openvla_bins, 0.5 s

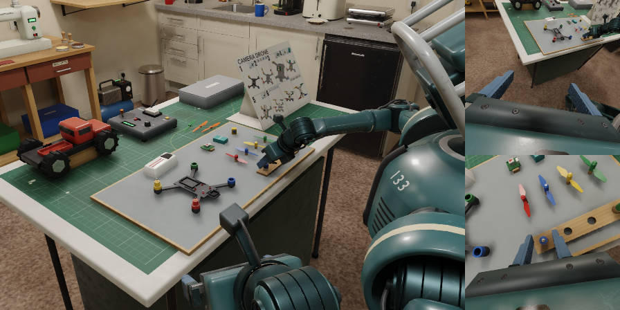R 107 22 1251, -42 44 80, 76 -31 57, 38. L -3 164 541, -28 14 95, 94 -14 30, 110. Base. Camera 674, 1 -87 -48

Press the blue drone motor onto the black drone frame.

128 129 128 129 127 129 0 128 128 128 128 128 128 255 128 128 128
